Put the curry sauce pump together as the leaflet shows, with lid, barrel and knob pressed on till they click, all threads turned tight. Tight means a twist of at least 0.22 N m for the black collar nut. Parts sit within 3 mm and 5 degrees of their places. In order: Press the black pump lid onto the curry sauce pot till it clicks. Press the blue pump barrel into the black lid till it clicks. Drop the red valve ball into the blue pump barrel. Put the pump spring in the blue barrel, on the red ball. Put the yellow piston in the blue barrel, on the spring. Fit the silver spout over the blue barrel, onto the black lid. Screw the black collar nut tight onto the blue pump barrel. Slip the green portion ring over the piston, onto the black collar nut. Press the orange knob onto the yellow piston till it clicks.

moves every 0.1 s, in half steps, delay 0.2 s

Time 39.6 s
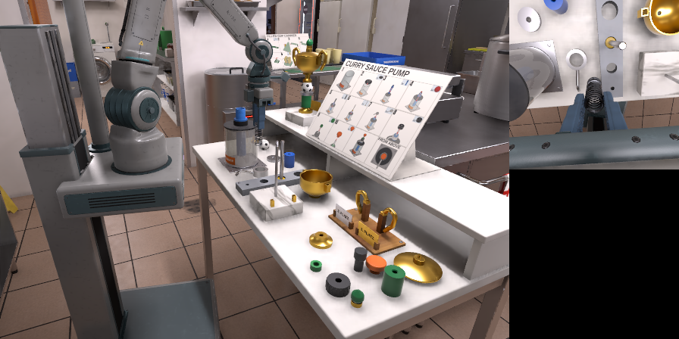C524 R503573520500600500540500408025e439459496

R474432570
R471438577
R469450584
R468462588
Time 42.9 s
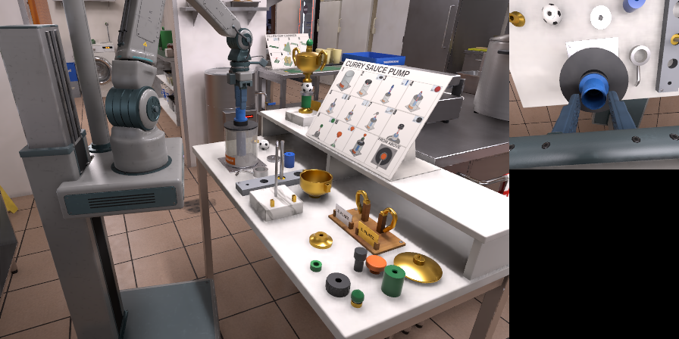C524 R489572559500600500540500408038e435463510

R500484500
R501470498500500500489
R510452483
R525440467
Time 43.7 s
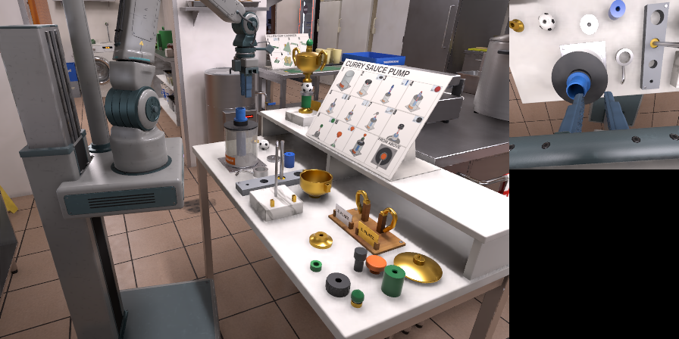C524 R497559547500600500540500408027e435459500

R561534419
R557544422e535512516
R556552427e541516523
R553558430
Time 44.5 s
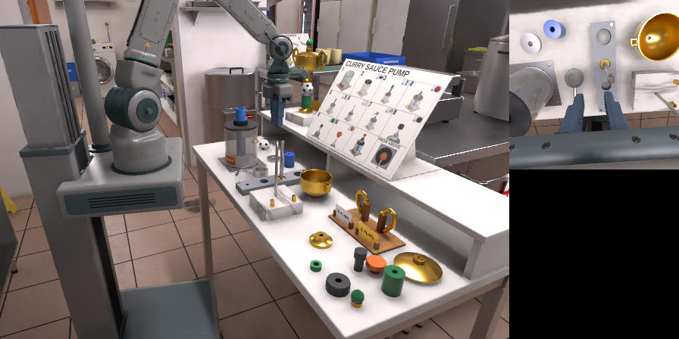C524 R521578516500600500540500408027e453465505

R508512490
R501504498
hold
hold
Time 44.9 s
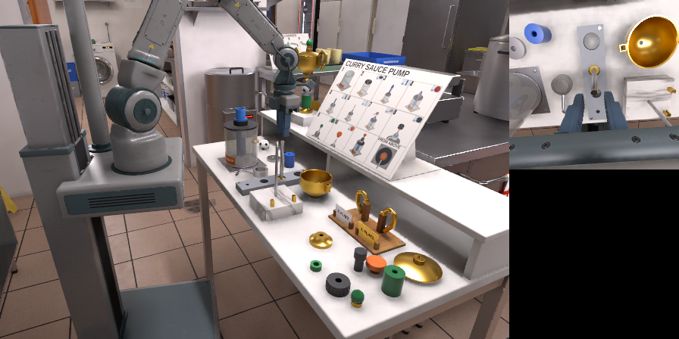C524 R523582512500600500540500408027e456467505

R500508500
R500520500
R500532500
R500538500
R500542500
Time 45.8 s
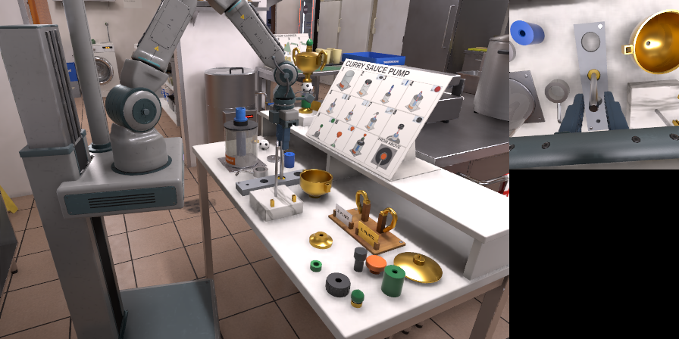C524 R523595512500600500540500408027e463472509

hold
R502498500502500500473
hold
R500500500500500500500
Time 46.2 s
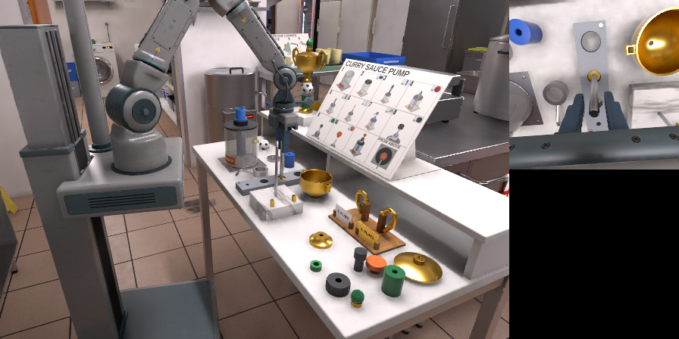C524 R523596512500600500540500408012e464472509

hold
hold
hold
R500486500
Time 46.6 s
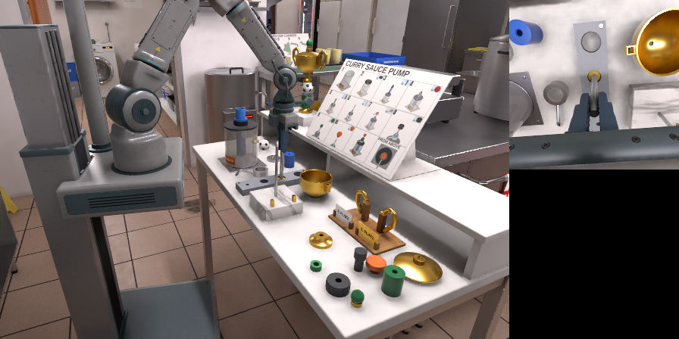C524 R523596512500600500540500408011e464472509

R500470500
R500452500
R498440500e465478490
R492424510
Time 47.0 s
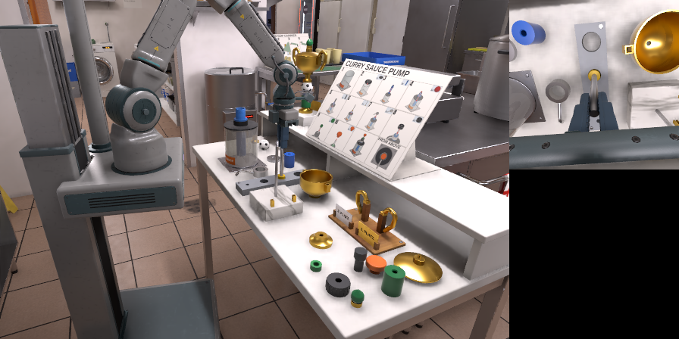C524 R523590512500600500540500408011e461470507

R484412520
R476408530
R471410540
R464412548
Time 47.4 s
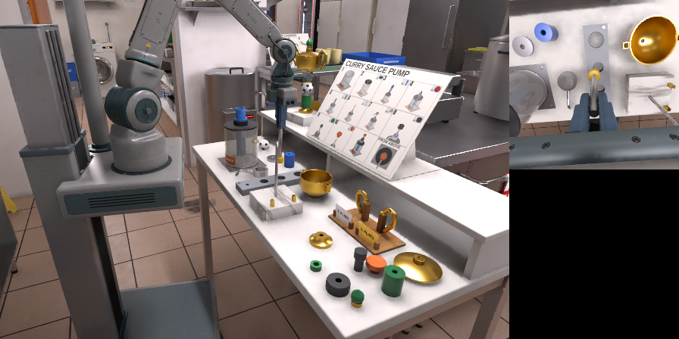C524 R520572516500600500540500408011e449463502

R463416550
R459420553
R457424560
R452432565
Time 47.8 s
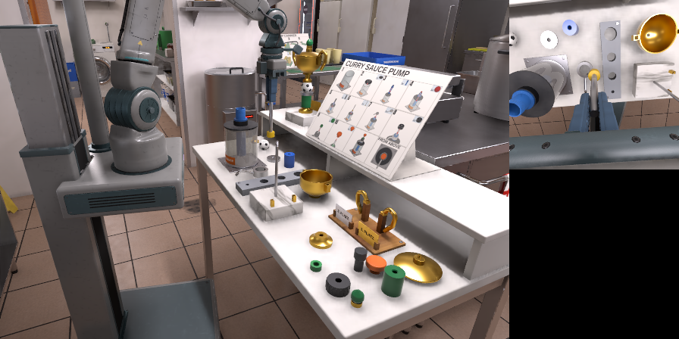C524 R512553527500600500539500408011e438458495

R449440568
R446450573
R443462578
R443482578
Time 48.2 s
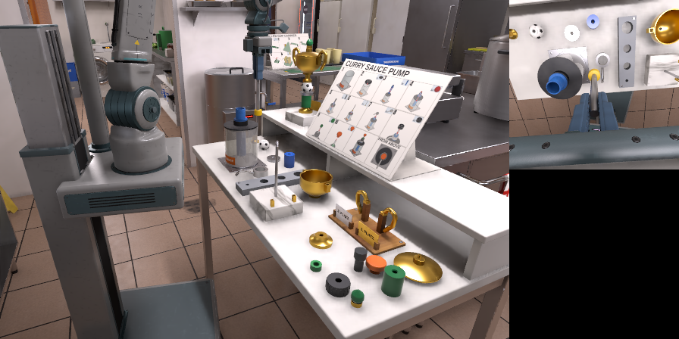C524 R501540542500600500539500408011e433457492

R448496572
R461506553
R475508533
R489506515
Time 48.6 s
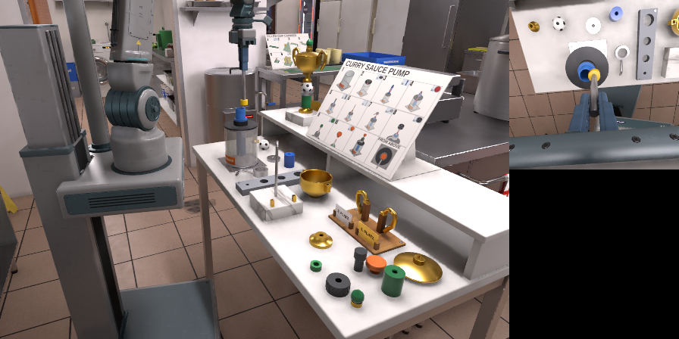C524 R490538557500600500539500408011e431457495

hold
hold
hold
hold
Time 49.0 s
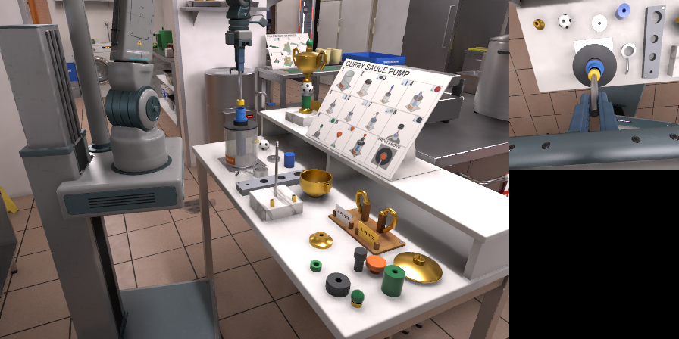C524 R489539559500600500540500408011e431457496

hold
R500506498
R498514499
R498520499
R500524500
R500540500e498504519
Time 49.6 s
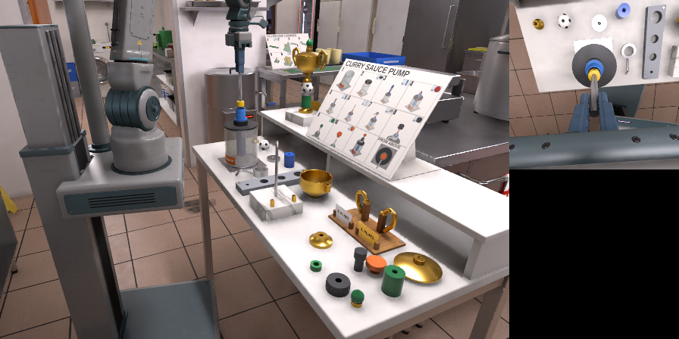C524 R488541558500600500540500408011e431457496

R500556500
R498566500
R501572498
R500570500
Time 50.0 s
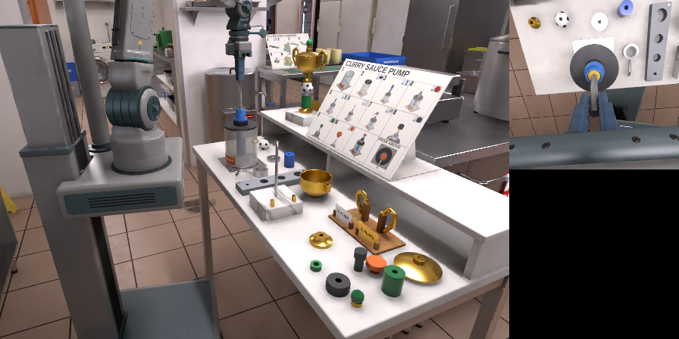C524 R488551559500600500540500408011e432459501

R500560500
R500542500
R500524498
R500510498
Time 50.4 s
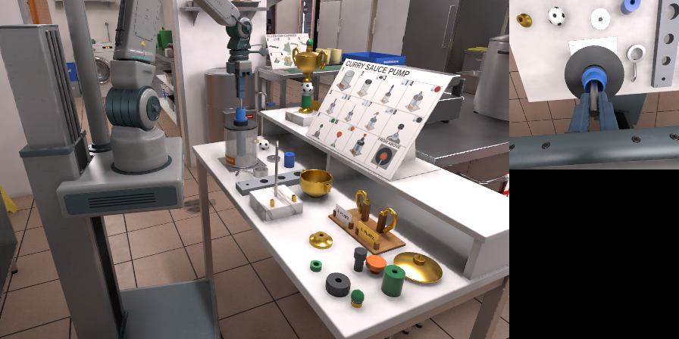C524 R488565558500600500540500408011e434461507

hold
R500502500
hold
R500502500500500500513
hold
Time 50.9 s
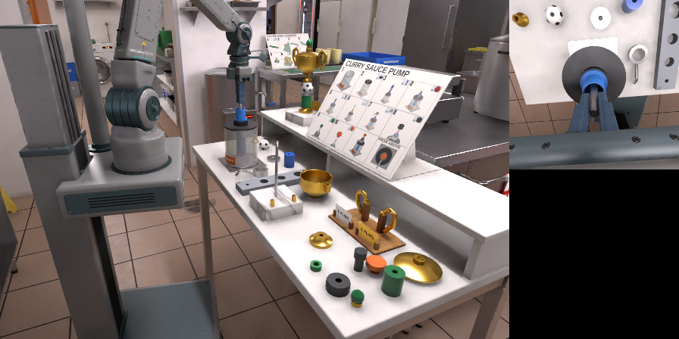C524 R488567558500600500540500408011e434461507

hold
hold
R500496500
R500484500
R500468500
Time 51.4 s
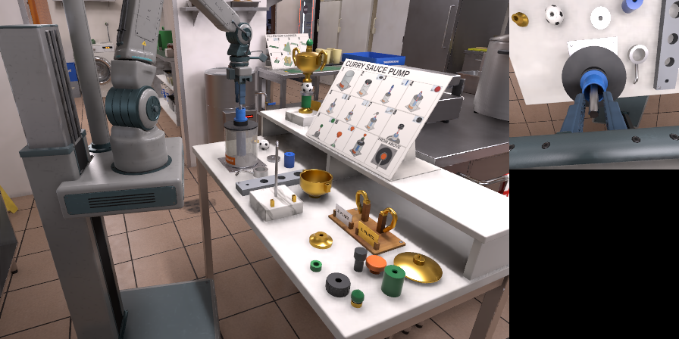C524 R488567558500600500540500408024e434461507

R500446498
R503430495500498500540
R516436473500498500540
R533458449500498500538
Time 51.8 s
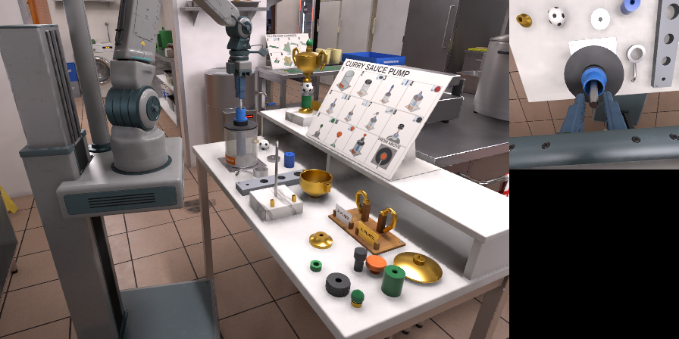C524 R488559558500600500540500408024e432459502

R545498430
R547534423498496500500
R543564430
R535584442500498500500
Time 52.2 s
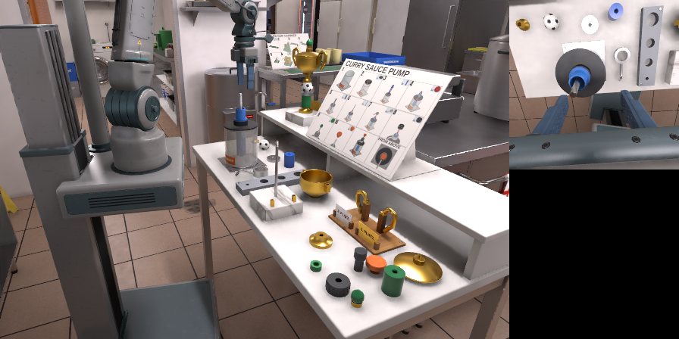C524 R496553547500600501541500409070e434458496

R528596456500496500500
R523602466e539524550
R516606473500498500500e544530553
R511606479500496498500e552534551
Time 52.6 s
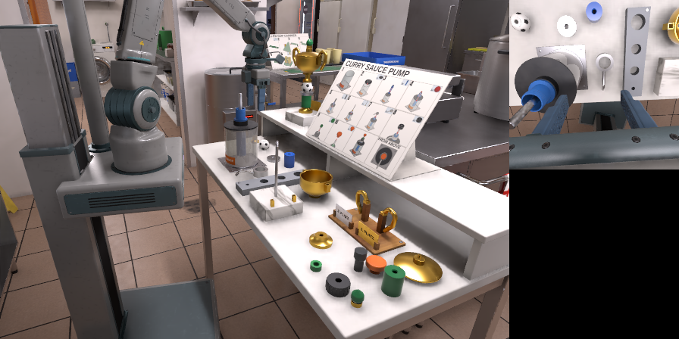C524 R503572535500600500544500410070e442462504

R510608483e559540547
R508608490500498500500e564546544
R504604493500498500500e565548540
R503594495502496500500e563548532
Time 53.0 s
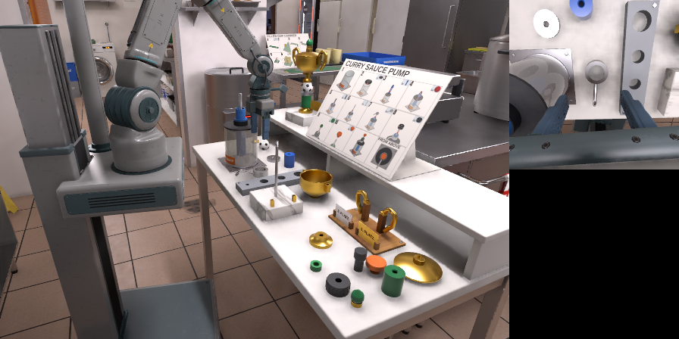C524 R506596531500600500546500411070e454470515

R501572498e548538519
R500546498e531526509
R500520500e514510505
R500504500e504502501
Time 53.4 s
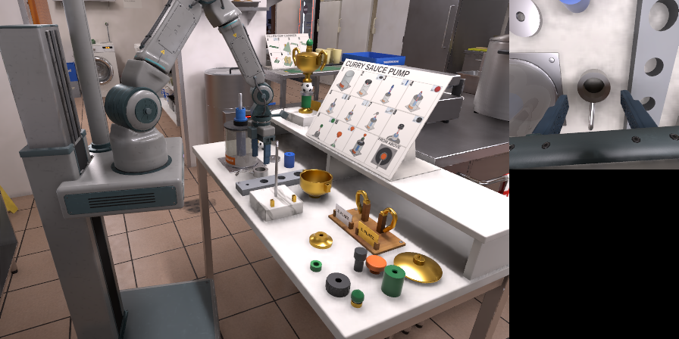C524 R506614530499600500548500412070e465479520

Re500498500
hold
R500500500
R500510500
R500518500
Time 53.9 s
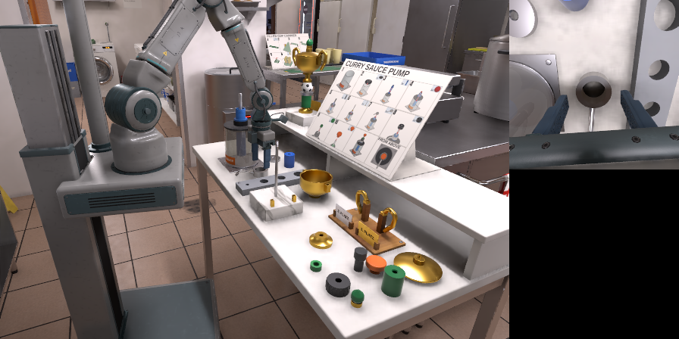C524 R506615530500600500548500412070e466479520

R500526500
R498530500
R500528500
R500520500500500498500
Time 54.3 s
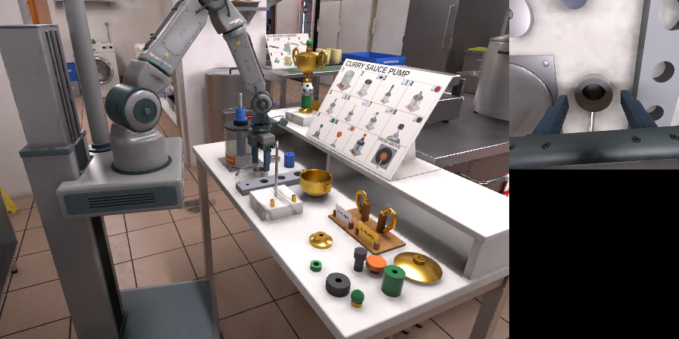C524 R506620530500600500548500412070e470483521

hold
R500502500
hold
R500500500500500500460
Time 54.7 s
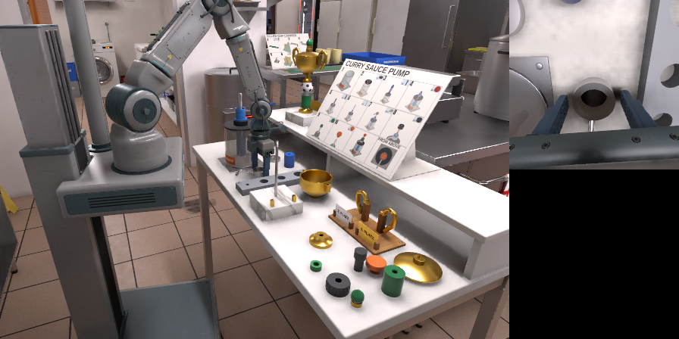C524 R506624530500600500548500412070e471484522

R500500500500500500460
R500500500500500500460
R500500500500500500490
R500500500500500500490
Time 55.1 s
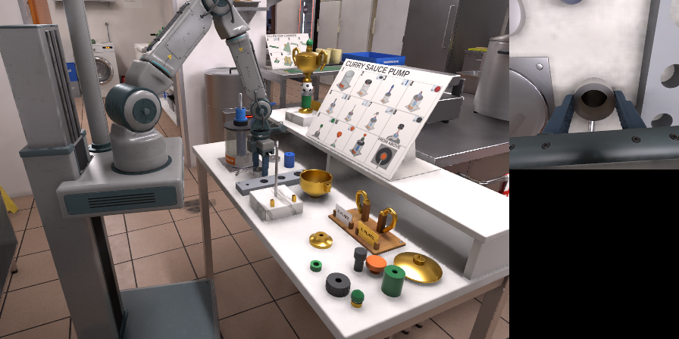C524 R506624530500600500548500412053e471484522

R500500500500500500490
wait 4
R500484500
R500466500
R500438500
R500414500
R498398500500498502500
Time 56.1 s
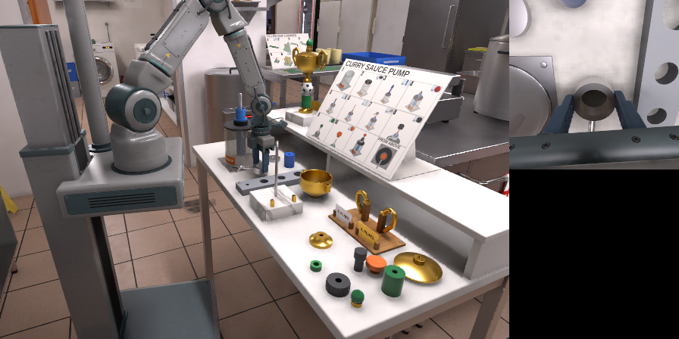C524 R506616530501600500548500412053e466480520

R496394501
R497394505500498500500
R496394507498496500500
R494394510
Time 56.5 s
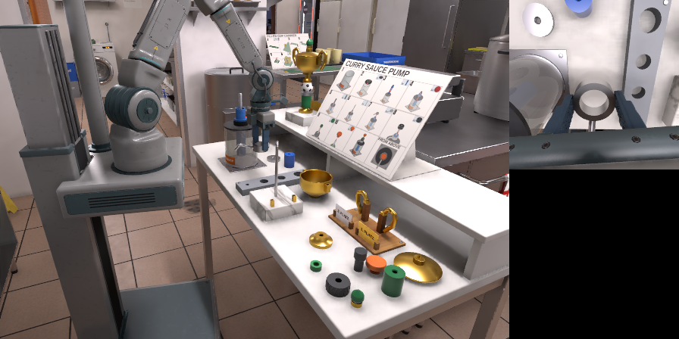C524 R506594531500600501549500413053e452468512

R493394514500498500500
R488394519500498500500
R484396527500496500500
R479402534
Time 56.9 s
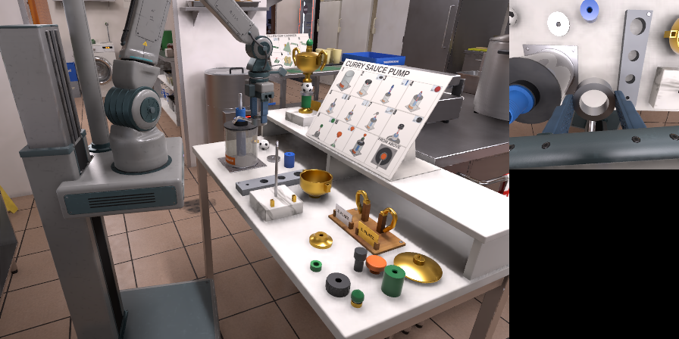C524 R504570533500600500551500414053e440460501

R475408543500498500500
R466418556500498502500
R459434568500496502500
R454470575500496500500
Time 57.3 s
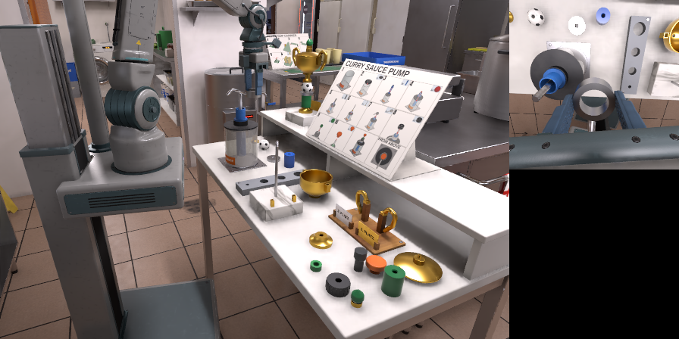C524 R498550543500600500552500415053e433457494

R456504572
R470532553500498500500
R482546529e500510533
R492544510
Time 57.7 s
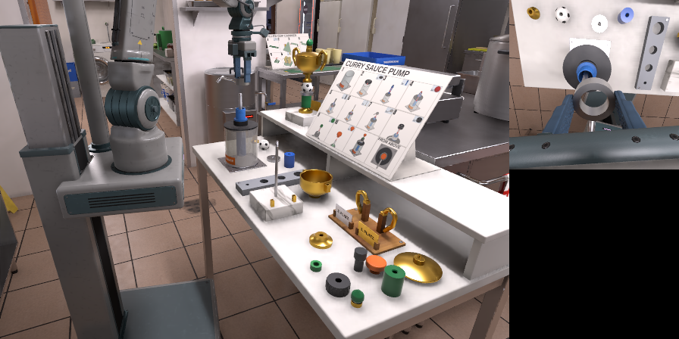C524 R489549557501600500554499416053e432458498

R499532502
R501516498
hold
hold
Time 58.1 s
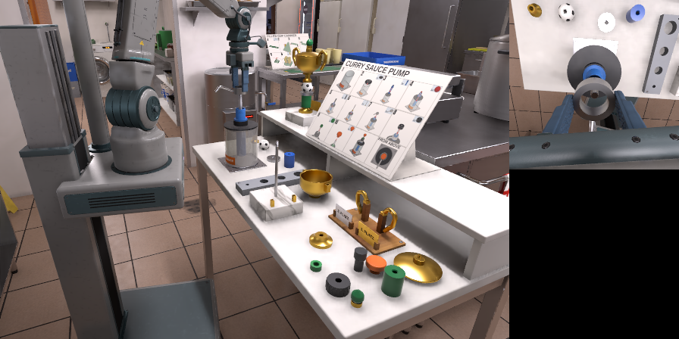C524 R488556558500600500554500416053e433459502

hold
R500506500
R500516500
R500532500
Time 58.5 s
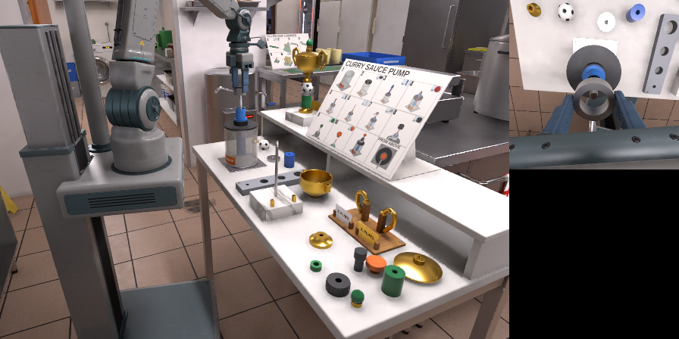C524 R488557558500600500554500416053e433459502

R500546498
R500546498
R500540500
R500536500
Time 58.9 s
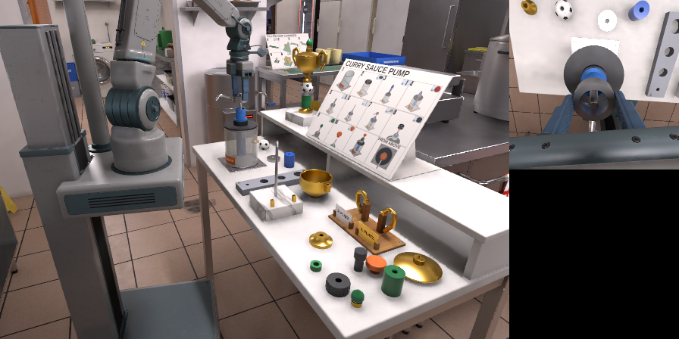C524 R488566558500600500554500416053e434461506

R500534500
R500538500
R500542500
R500534498
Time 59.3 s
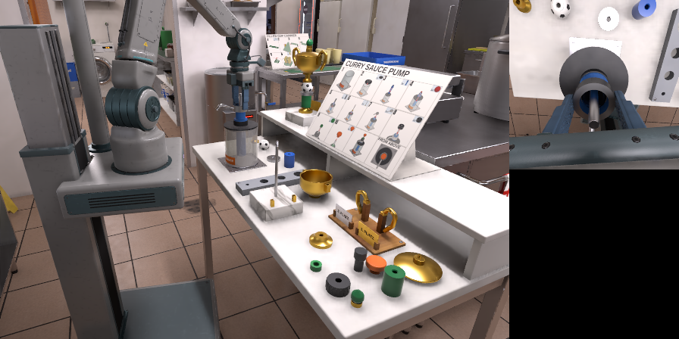C524 R488574558500600500554500416053e436463510

R500520498
R500510498
hold
R500500500
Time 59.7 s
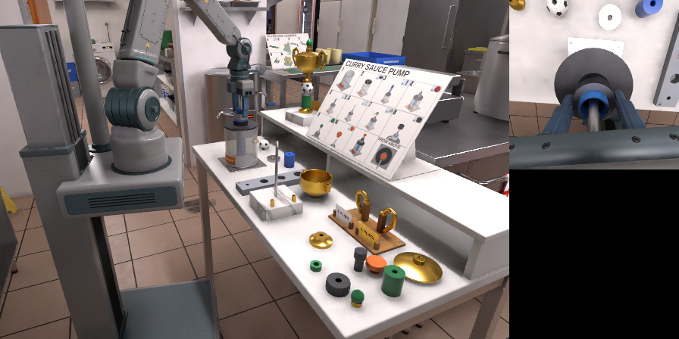C524 R488579558500600500554500416053e438464513

hold
R500500500500500500514
hold
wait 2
R500498500
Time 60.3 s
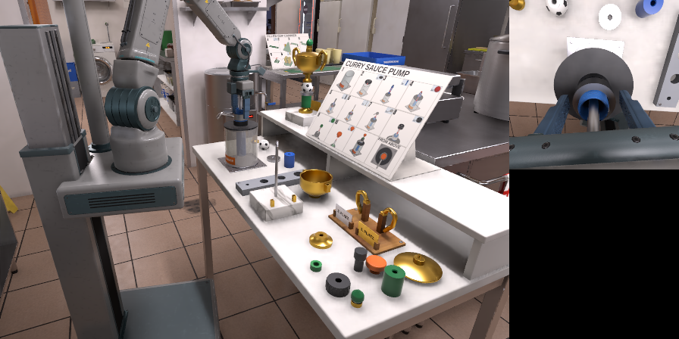C524 R488579558500600500554500416067e438464513

R500486500
R500468500
R501438496500494500500
R504414491500488500496
R508404475500484500500
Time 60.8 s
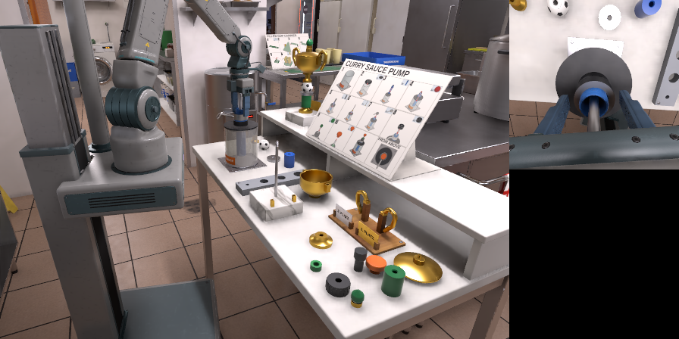C524 R488575558500600500555500416067e436462509

R512406458500484502500
R518420438500482502500
R526438420500482500500
R529458409498482500500
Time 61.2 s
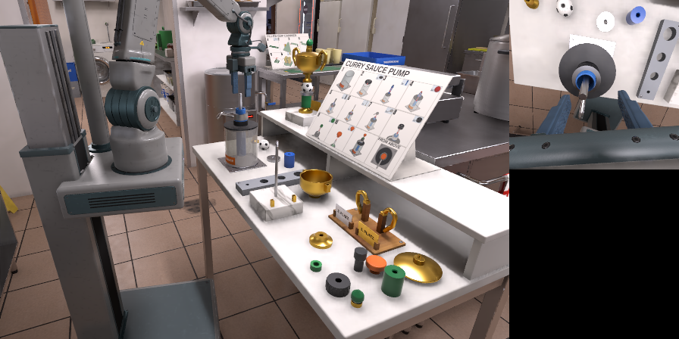C524 R490554552500600500564500423063e432457494

R532476402498482500500
R533492397500482500500
R532502395500482500500
R533512397500482500500
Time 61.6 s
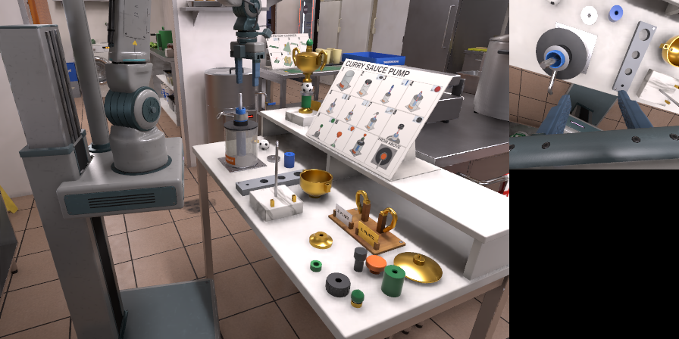C524 R497546531500600500574500433063e430455483

R533518399500482500500
R533524399498482499500
R531526400498482499500
R532530402500482500500
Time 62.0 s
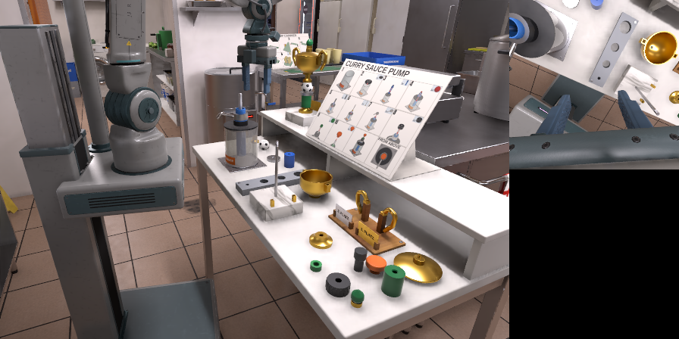C524 R504549509500600501583501444063e430455478

R532534402500482500500
R532538404500482500500e532506523
R530540404500482498500e542508529
R531540406498482499500
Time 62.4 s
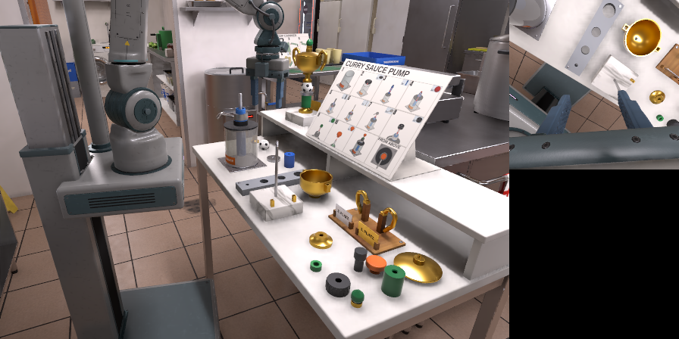C524 R511556487500600501590501455063e435456481

R530542404498482499500
R531544406500482500500
R531546406500482500500
R531548406500480498500
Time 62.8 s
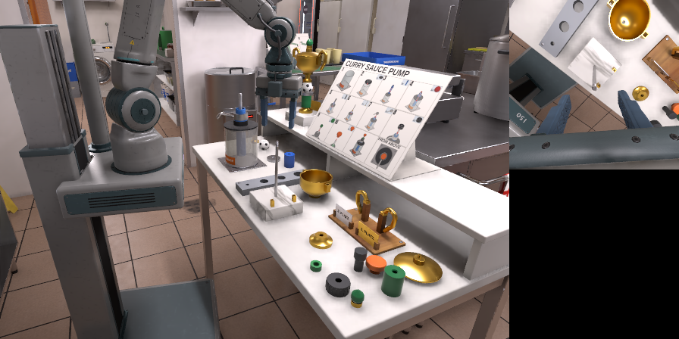C524 R518565467500600500595500468063e449459486

R529548409500480498500
R529550409500482498500
R530552410500482500500
R530552410498482500500e573544462
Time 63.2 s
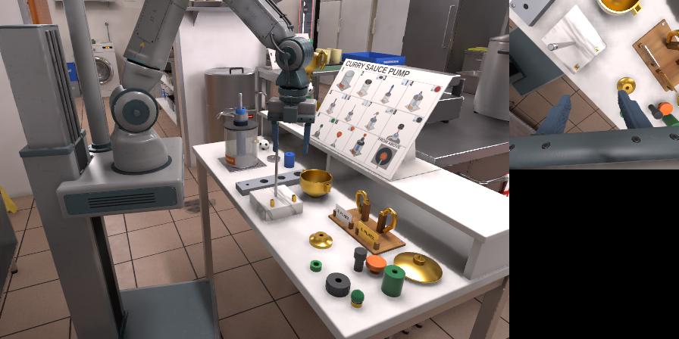C524 R524576447500600500598500482063e466466482

R528554411498482499500e568546457
R528556411500482498500e563548448
R528556411500482498500e558552441
R528556413500482500500e552554436
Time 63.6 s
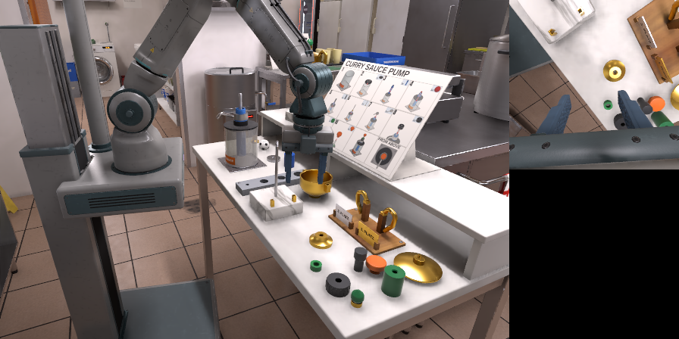C524 R531588427500600500600500495063e481476472

R527558415500482500500e548558433
R526560413500482498500e543560432
R527560415500482498500
R526558420500482498500
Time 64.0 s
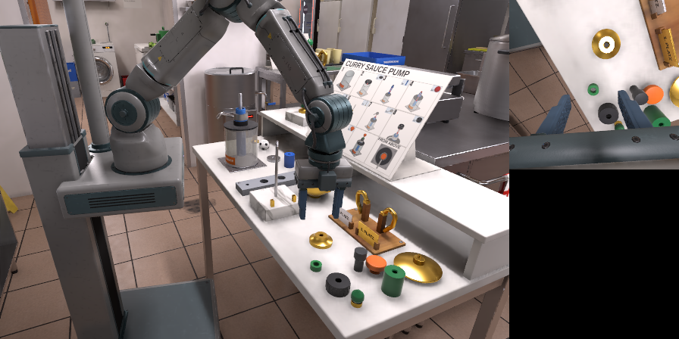C524 R537601408499600501600501509063e492489457

R523556426498484499500
R518542446498488499500
R511524469500494500500
R504510485500498500500
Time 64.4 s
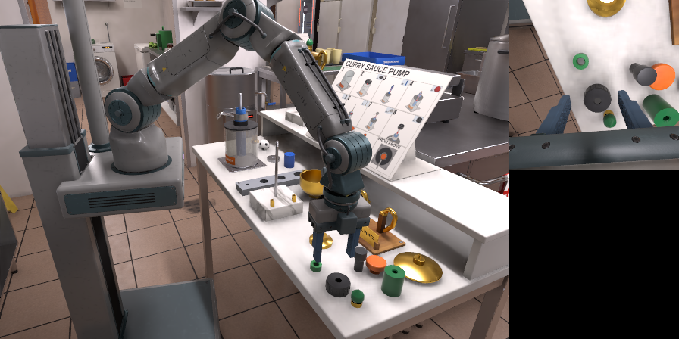C524 R542613391500600500598500521063e497502444

hold
hold
hold
hold
